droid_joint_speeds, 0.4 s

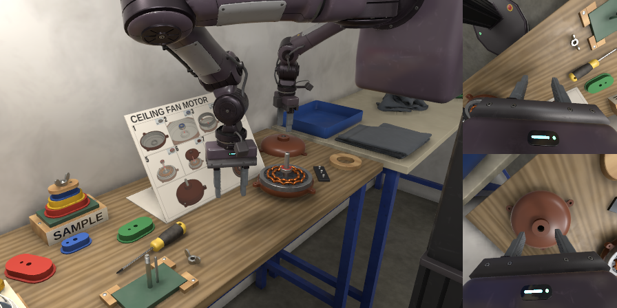R joints 83 28 -125 52 -54 16 57, 589 -307 93, 1 0 -100, -90 43 -1, 61. L joints 87 60 -122 121 -60 -19 111, 333 239 133, 0 0 -100, 59 81 0, 49. Torso joints 923. Base. Camera -215 796 577, 64 -65 -41, -71 -70 1

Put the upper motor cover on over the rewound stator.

[-0.20, -0.12, -0.01, -0.25, 0.11, 0.03, -0.03, 0.44, 0.00, 0.00, 0.00, -0.01, 0.00, 0.00, 0.00, 0.56, 0.000, 0.000, 0.000, 0.000]
